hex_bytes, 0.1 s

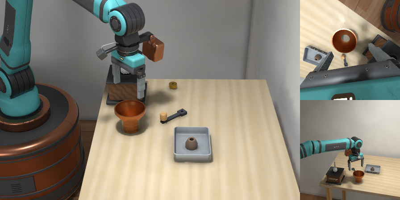R -82 795 1313, -2 100 -2, -64 0 77, 110. Camera 939, -1 54 84, 100 2 0

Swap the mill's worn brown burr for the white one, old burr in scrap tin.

8177D3859800800800000
